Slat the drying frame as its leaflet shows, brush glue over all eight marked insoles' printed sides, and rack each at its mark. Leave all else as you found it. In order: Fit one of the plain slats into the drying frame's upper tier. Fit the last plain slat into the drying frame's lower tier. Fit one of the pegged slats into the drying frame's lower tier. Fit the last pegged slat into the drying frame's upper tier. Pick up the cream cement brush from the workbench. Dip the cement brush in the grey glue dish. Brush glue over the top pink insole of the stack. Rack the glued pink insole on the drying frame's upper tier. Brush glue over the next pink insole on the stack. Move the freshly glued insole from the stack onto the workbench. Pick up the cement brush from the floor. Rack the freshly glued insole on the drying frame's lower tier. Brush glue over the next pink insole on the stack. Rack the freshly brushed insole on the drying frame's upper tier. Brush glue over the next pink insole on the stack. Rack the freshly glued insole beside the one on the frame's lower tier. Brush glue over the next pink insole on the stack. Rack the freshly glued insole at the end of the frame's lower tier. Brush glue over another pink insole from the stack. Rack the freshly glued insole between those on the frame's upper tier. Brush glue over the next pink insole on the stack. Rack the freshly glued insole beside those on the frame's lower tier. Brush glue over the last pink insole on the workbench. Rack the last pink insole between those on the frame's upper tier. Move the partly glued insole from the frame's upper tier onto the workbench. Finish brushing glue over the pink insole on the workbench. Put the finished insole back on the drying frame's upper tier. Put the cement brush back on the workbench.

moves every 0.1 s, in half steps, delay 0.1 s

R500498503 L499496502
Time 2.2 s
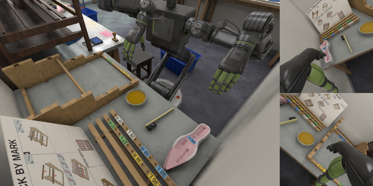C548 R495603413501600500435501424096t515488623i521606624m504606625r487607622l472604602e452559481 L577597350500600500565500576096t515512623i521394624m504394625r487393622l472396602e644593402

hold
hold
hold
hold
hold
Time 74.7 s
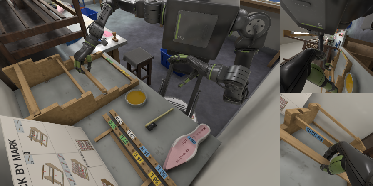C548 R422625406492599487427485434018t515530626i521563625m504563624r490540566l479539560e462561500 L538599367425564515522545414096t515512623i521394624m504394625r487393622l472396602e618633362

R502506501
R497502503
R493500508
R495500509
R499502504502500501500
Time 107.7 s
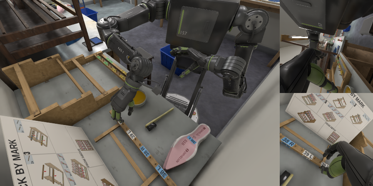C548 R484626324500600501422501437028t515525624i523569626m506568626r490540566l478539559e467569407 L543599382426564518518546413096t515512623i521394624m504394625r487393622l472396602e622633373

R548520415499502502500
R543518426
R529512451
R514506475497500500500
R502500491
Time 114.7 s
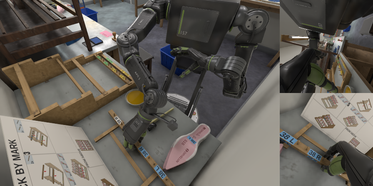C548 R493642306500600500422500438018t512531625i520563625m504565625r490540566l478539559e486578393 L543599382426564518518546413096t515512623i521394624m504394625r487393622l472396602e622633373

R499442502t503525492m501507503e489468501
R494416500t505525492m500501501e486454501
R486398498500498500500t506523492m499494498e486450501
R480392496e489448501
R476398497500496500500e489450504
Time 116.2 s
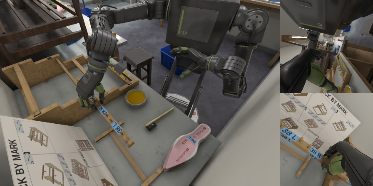C548 R454604334510599508424513436018t515534625i520566626m504567626r490540566l478539559e456560422 L542599382426564518518546413096t515512623i521394624m504394625r487393622l472396602e622633374

R424498572504500493500m500497499e469500563
R424498572505500494500e474498563
R425496570505500494500i499488497e480500557
R425498570505500494500e484502552
R424496572505500494500e486500549
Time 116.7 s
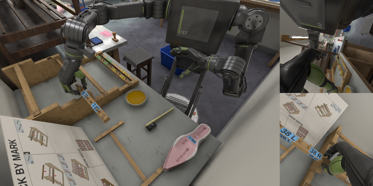C548 R433604354517598512425521437018t515534625i520566626m504567626r490540566l478539559e449560440 L542599382426564518518546413096t515512623i521394624m504394625r487393622l472396602e623633374

R424496572505500494500e489500543
R424498572505500494500e491500540
R427498572505500494500e494500534
R428498570505500494500e496500526
R431500564504500495500e497500521
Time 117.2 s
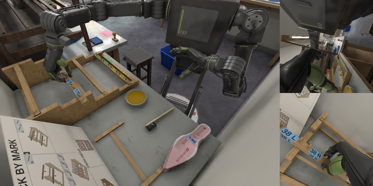C548 R412604373523596517427529438018t515534625i520566626m504567626r490540566l478539559e447560450 L542599382426564518518546413096t515512623i521394624m504394625r487393622l472396602e623633374

R437506557503500497500e497502513
R449512546e498504511
R457512537e499502507
R468508528
R484502515
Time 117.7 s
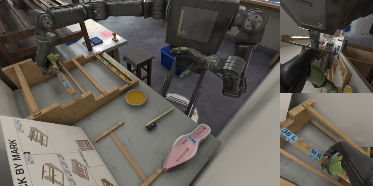C548 R398608385525595518428531438018t515534625i520566626m504567626r490540566l478539559e447561453 L542599382426564518518546413096t515512623i521394624m504394625r487393622l472396602e622633373

hold
hold
hold
hold
hold
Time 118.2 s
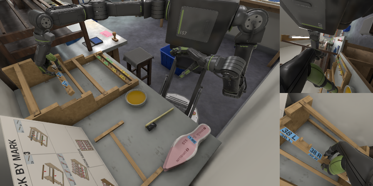C548 R397608386525595518428531438018t515534625i520566626m504567626r490540566l478539559e447561453 L542599382426564518518546413096t515512623i521394624m504394625r487393622l472396602e622633373

R506496500
hold
R506496500
hold
hold
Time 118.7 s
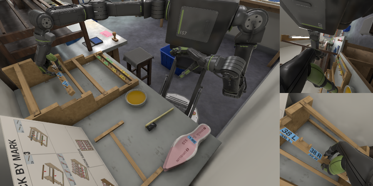C548 R397608386525595518428531438018t515534625i520566626m504567626r490540566l478539559e447561453 L542599382426564518518546413096t515512623i521394624m504394625r487393622l472396602e622633373

hold
hold
hold
hold
hold
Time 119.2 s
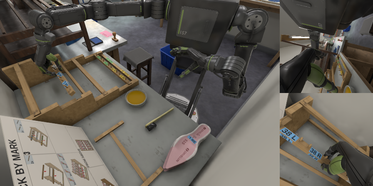C548 R397608386525595518428531438018t515534625i520566626m504567626r490540566l478539559e447561453 L542599382426564518518546413096t515512623i521394624m504394625r487393622l472396602e622633373

hold
hold
hold
hold
hold
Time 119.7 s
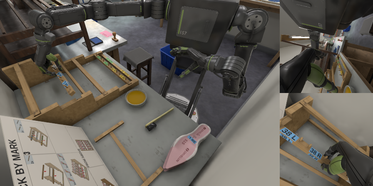C548 R397608386525595518428531438018t515534625i520566626m504567626r490540566l478539559e447561453 L542599382426564518518546413096t515512623i521394624m504394625r487393622l472396602e622633373

hold
hold
hold
hold
hold
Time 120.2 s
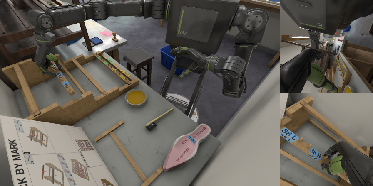C548 R397608386525595518428531438018t515534625i520566626m504567626r490540566l478539559e447561453 L542599382426564518518546413096t515512623i521394624m504394625r487393622l472396602e622633373

hold
hold
hold
hold
hold
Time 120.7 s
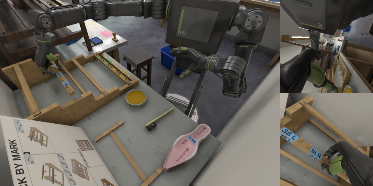C548 R397608386525595518428531438018t515534625i520566626m504567626r490540566l478539559e447561453 L542599382426564518518546413096t515512623i521394624m504394625r487393622l472396602e622633373

hold
hold
hold
hold
hold
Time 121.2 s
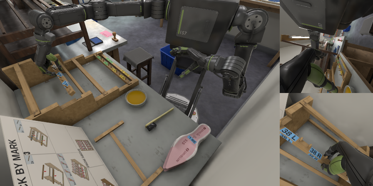C548 R397608386525595518428531438018t515534625i520566626m504567626r490540566l478539559e447561453 L542599382426564518518546413096t515512623i521394624m504394625r487393622l472396602e622633373

hold
hold
hold
hold
hold
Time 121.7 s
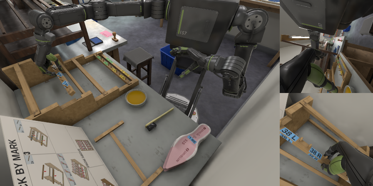C548 R397608386525595518428531438018t515534625i520566626m504567626r490540566l478539559e447561453 L542599382426564518518546413096t515512623i521394624m504394625r487393622l472396602e622633373

hold
hold
hold
hold
hold
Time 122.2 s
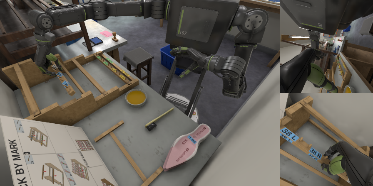C548 R397608386525595518428531438018t515534625i520566626m504567626r490540566l478539559e447561453 L542599382426564518518546413096t515512623i521394624m504394625r487393622l472396602e622633373

hold
hold
hold
hold
hold
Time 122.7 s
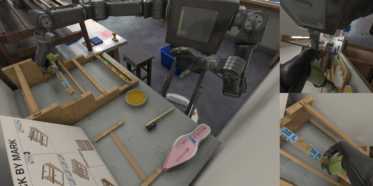C548 R397608386525595518428531438018t515534625i520566626m504567626r490540566l478539559e447561453 L542599382426564518518546413096t515512623i521394624m504394625r487393622l472396602e622633373

hold
hold
hold
hold
hold
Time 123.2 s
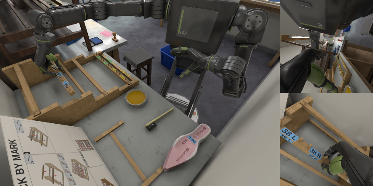C548 R397608386525595518428531438018t515534625i520566626m504567626r490540566l478539559e447561453 L542599382426564518518546413096t515512623i521394624m504394625r487393622l472396602e622633373

hold
hold
hold
hold
hold
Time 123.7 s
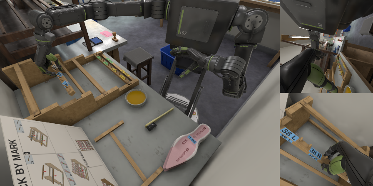C548 R397608386525595518428531438018t515534625i520566626m504567626r490540566l478539559e447561453 L542599382426564518518546413096t515512623i521394624m504394625r487393622l472396602e622633373

hold
hold
hold
hold
hold
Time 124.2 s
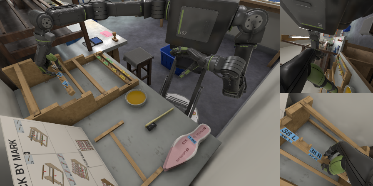C548 R397608386525595518428531438018t515534625i520566626m504567626r490540566l478539559e447561453 L542599382426564518518546413096t515512623i521394624m504394625r487393622l472396602e622633373

hold
hold
hold
hold
hold
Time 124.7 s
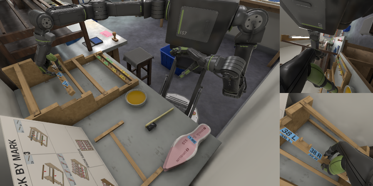C548 R397608386525595518428531438018t515534625i520566626m504567626r490540566l478539559e447561453 L542599382426564518518546413096t515512623i521394624m504394625r487393622l472396602e622633373

hold
hold
hold
hold
hold
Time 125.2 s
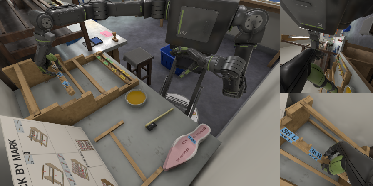C548 R397608386525595518428531438018t515534625i520566626m504567626r490540566l478539559e447561453 L542599382426564518518546413096t515512623i521394624m504394625r487393622l472396602e622633373

hold
hold
hold
R513500506503496508500
R521502510507494514500
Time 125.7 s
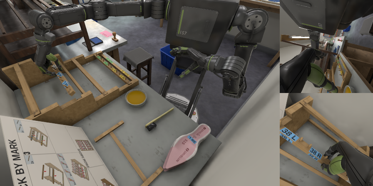C548 R398608386522595520428530437018t515534625i520566626m504567626r490540566l478539559e447561455 L542599382426564518518546413096t515512623i521394624m504394625r487393622l472396602e622633373

R516502509504496511500
hold
R503496500502500501500
hold
R503496500
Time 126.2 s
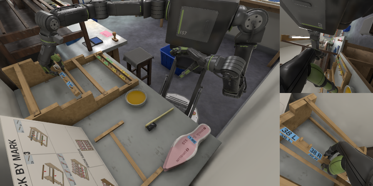C548 R400609387517596522428528437018t515534625i520566626m504567626r490540566l478539559e447561457 L542599382426564518518546413096t515512623i521394624m504394625r487393622l472396602e622633373

hold
hold
R503496503
hold
hold
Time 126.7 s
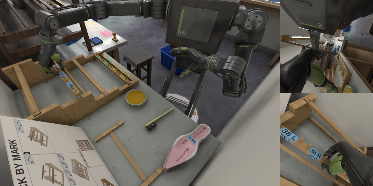C548 R399609387517596522428528437018t515534625i520566626m504567626r490540566l478539559e446561458 L542599382426564518518546413096t515512623i521394624m504394625r487393622l472396602e622633373

hold
hold
hold
hold
hold
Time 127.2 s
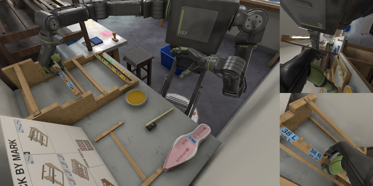C548 R399609387517596522428528437018t515534625i520566626m504567626r490540566l478539559e446561458 L542599382426564518518546413096t515512623i521394624m504394625r487393622l472396602e622633373

hold
hold
hold
hold
hold
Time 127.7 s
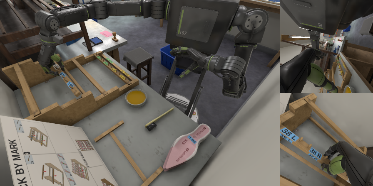C548 R400609387517596522428528437018t515534625i520566626m504567626r490540566l478539559e446561458 L542599382426564518518546413096t515512623i521394624m504394625r487393622l472396602e622633373

hold
hold
hold
hold
hold
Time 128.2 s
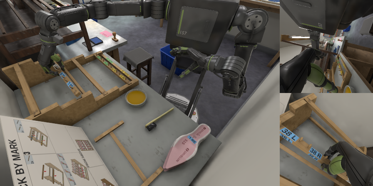C548 R400609387517596522428528437018t515534625i520566626m504567626r490540566l478539559e446561458 L542599382426564518518546413096t515512623i521394624m504394625r487393622l472396602e622633373

hold
hold
hold
hold
hold
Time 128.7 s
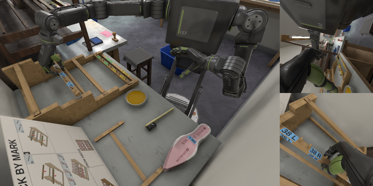C548 R400609387517596522428528437018t515534625i520566626m504567626r490540566l478539559e446561458 L542599382426564518518546413096t515512623i521394624m504394625r487393622l472396602e622633373

hold
hold
hold
hold
hold
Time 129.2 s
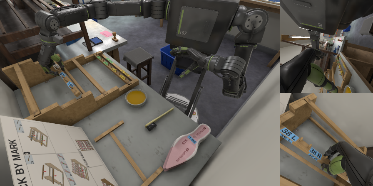C548 R400609387517596522428528437018t515534625i520566626m504567626r490540566l478539559e446561458 L542599382426564518518546413096t515512623i521394624m504394625r487393622l472396602e622633373

R502504501
R503512500500502500500
R503512500
R502506501
R498500506
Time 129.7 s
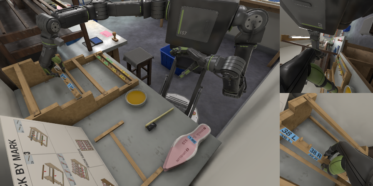C548 R399612387518596522427528437018t515534625i520566626m504567626r490540566l478539559e447562458 L542599382426564518518546413096t515512623i521394624m504394625r487393622l472396602e622633373

R495498509
R496498507
R499500507502500501500
R499502504503500503500
R500504500502500504500
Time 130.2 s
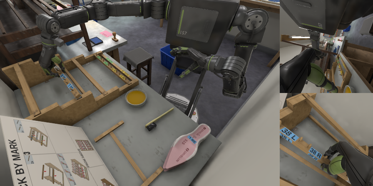C548 R398612388517596523427528437018t516534625i520566626m504567626r490540566l478539559e447562458 L542599382426564518518546413096t515512623i521394624m504394625r487393622l472396602e622633373

R500502497499500507500
R500500497494500510500
R501500498486502517500
R504502501482502521500
R506504502480500523500i500490497m500498499
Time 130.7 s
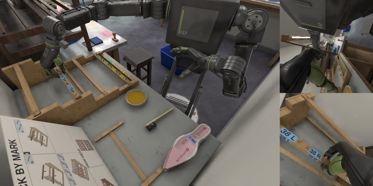C548 R398614388505599514424513436018t515532625i520564626m504565626r490540566l478539559e447564465 L543599382426564518518546413096t515512623i521394624m504394625r487393622l472396602e622633373

R507508504482500521500t502516495i500491497
R507512504487500515500m500497499
R507510504492500509500
R506504502496500505500
hold
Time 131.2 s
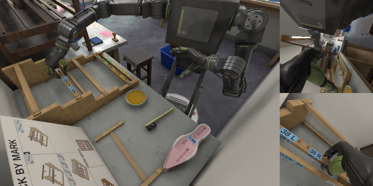C548 R399616388493600504424497435017t515533625i520564626m504565626r490540566l478539559e448565473 L542599382426564518518546413096t515512623i521394624m504394625r487393622l472396602e622633373

hold
hold
hold
hold
hold
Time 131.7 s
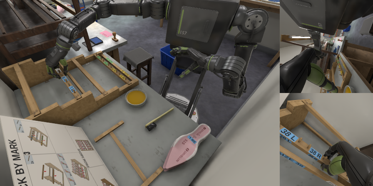C548 R399616388493600504424497435017t515533625i520565626m504565626r490540566l478539559e448565474 L542599382426564518518546413096t515512623i521394624m504394625r487393622l472396602e622633373

hold
hold
hold
hold
hold
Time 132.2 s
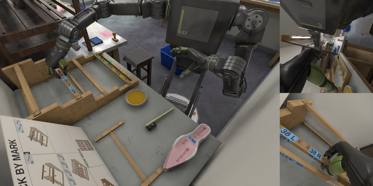C548 R399616388493600504424497435017t515533625i520565626m504565626r490540566l478539559e448565474 L542599382426564518518546413096t515512623i521394624m504394625r487393622l472396602e622633373

hold
hold
hold
hold
hold
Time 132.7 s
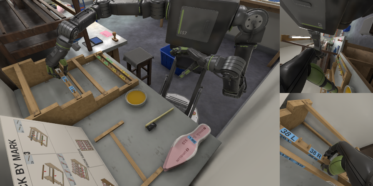C548 R399616388493600504424497435017t515533625i520565626m504565626r490540566l478539559e448565474 L542599382426564518518546413096t515512623i521394624m504394625r487393622l472396602e622633373

hold
hold
hold
hold
hold
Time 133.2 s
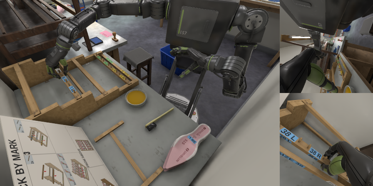C548 R399616388493600504424497435017t515533625i520565626m504565626r490540566l478539559e448565474 L542599382426564518518546413096t515512623i521394624m504394625r487393622l472396602e622633373

Rt498488500i500508500m500508500
Rt498485499i499506499m500507499
Rt499485499i499506499
Rt499490499i500507500m500505500
Rt499489500i501504501m500502501
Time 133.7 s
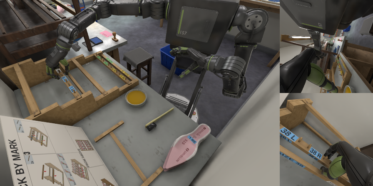C548 R398617388493600504424497435034t514523623i520572625m504573625r490540566l478539559e448565473 L542599382426564518518546413096t515512623i521394624m504394625r487393622l472396602e622633373

Rt499488501i501501501
Rt501496501
Rt503505502m500499500
Rt503510502
Rt503516501
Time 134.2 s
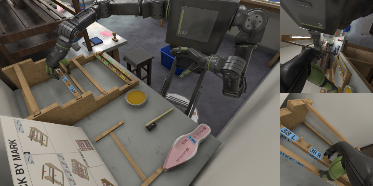C548 R399616388493600504424497435044t514514625i521573626m504573626r490540566l478539559e448565474 L542599382426564518518546413096t515512623i521394624m504394625r487393622l472396602e622633373

Rt504520499
hold
hold
hold
hold
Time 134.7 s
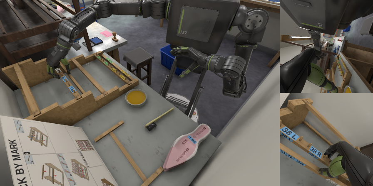C548 R399616389493600505424498435040t515518627i520573626m504573626r490540566l478539559e448565474 L543599382426564518518545413096t515512623i521394624m504394625r487393622l472396602e622633373

hold
hold
hold
hold
hold
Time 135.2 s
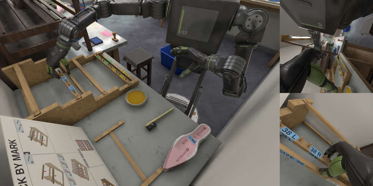C548 R399616389494600505424498435040t514518627i520573626m504573626r490540566l478539559e448565474 L543599382426564518518545413096t515512623i521394624m504394625r487393622l472396602e622633373

hold
hold
Rt500502499i500501500
hold
hold
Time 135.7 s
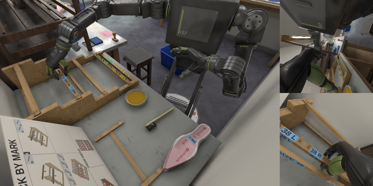C548 R399617388493600504424497435027t517532625i521573626m504573626r490540566l478539559e448565473 L542599382426564518518546413096t515512623i521394624m504394625r487393622l472396602e622633373

hold
hold
hold
R503470503497500497500t498485500i503501500m502502500 Lt500494501i500506501m500507500r500507500l500505503
R507444504494500492500t498470499i503513500m502513500 Lt500489501i500512501m500512500r500512500l500509505
